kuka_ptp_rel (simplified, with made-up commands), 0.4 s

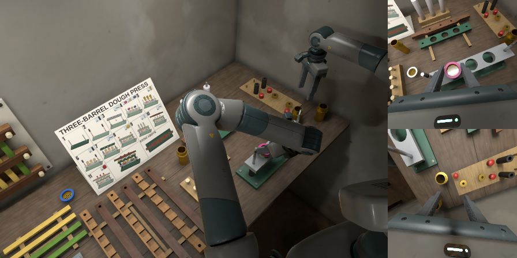R joints 108 33 -112 58 -71 88 -64, 761 -346 137, 0 1 -100, 100 -7 0, 73. L joints 115 2 -106 120 -105 88 130, 537 -50 131, 59 12 -80, 19 -98 -1, 52. Torso joints 583. Base. Camera -39 345 997, 65 -14 -75, -28 -96 -6

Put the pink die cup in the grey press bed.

L: PTP_REL {A1 -0.32, A2 0.07, A3 -0.24, A4 0.50, A5 -0.74, A6 -0.07, A7 0.76}
L: GRIP(42.3)
